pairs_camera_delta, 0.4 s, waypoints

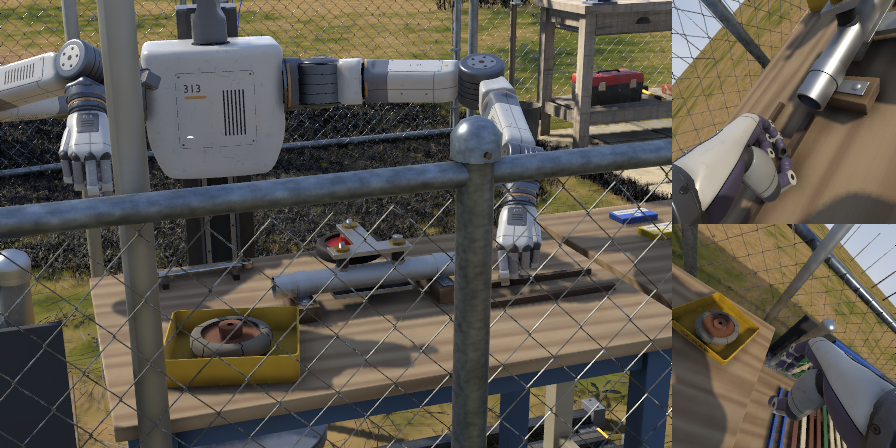R -363 -37 1502, 2 95 31, 17 30 -94, 45, tips 15 17 124, 24 76 126, 6 77 125, -10 40 66, -21 39 59. L 306 105 1717, 2 95 31, 20 -31 93, 4, tips 18 -33 106, 19 -61 108, 6 -44 68, -10 -40 61, -20 -39 55. Base. Camera 651, -2 -95 -31

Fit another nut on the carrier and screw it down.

R: position x=+0 y=+0 z=+0 grip=-1 thumb thumb_x=+0 thumb_y=+0 thumb_z=+0 index index_x=+0 index_y=+0 index_z=+0 middle middle_x=+0 middle_y=+0 middle_z=+0 ring ring_x=+0 ring_y=+0 ring_z=-1 little little_x=+0 little_y=+0 little_z=-1 | L: position x=-1 y=-6 z=-2 rotation rx=+0.1 ry=+0.1 rz=+0.0 grip=-4 thumb thumb_x=+0 thumb_y=-8 thumb_z=-4 index index_x=+1 index_y=+10 index_z=-6 middle middle_x=+0 middle_y=+0 middle_z=-4 ring ring_x=+0 ring_y=-1 ring_z=-4 little little_x=+0 little_y=-1 little_z=-2 | base forward=+0 left=+0 turn_left=+0.0
